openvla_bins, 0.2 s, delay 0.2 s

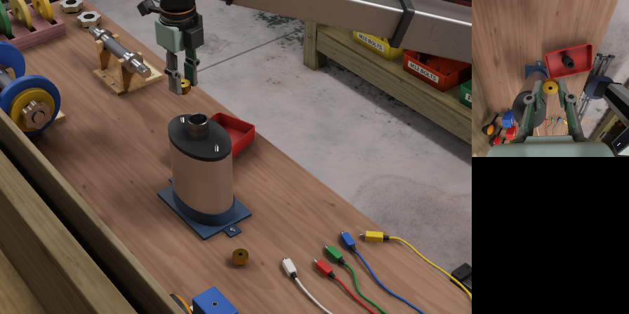R -98 -141 1461, 2 78 63, 69 -46 55, 27. Camera 1011, -2 -78 -63

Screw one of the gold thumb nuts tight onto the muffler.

128 138 117 128 106 110 60
